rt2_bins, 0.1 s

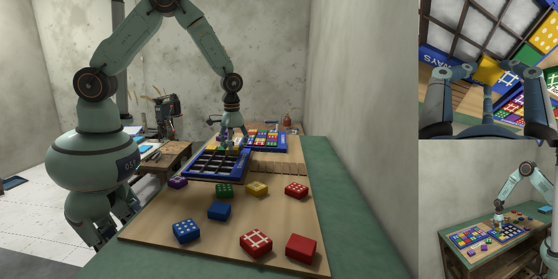R 435 149 59, 0 0 -100, 0 100 0, 48, tips 0 -29 145, 29 16 146, -29 15 146. Base. Camera 600 -721 366, -27 92 -29, 96 27 -5

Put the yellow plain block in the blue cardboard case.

0 128 128 126 128 128 128 195 128 128 128 128 128 128 128 128 128 128 128 128
